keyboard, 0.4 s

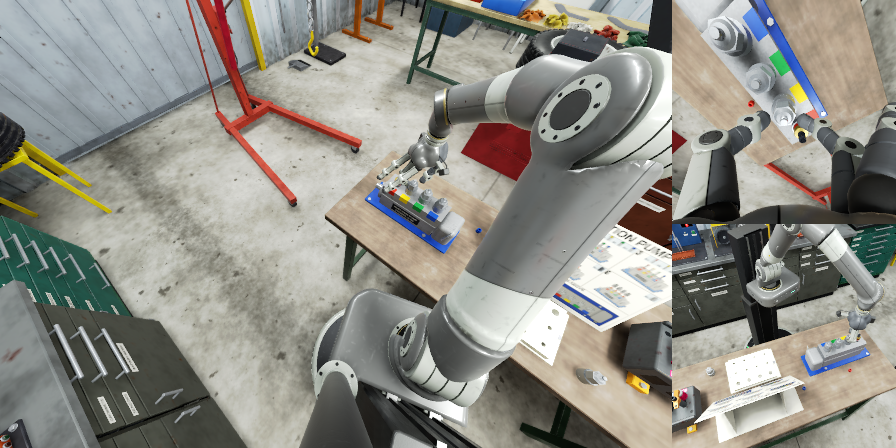R 285 623 528, 0 100 0, -98 0 -21, 36, tips 0 -31 175, 30 125 157, 0 29 178, -30 125 157. Base. Camera 819, 0 87 49, 100 0 0

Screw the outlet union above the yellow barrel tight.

> f1 q36 x1
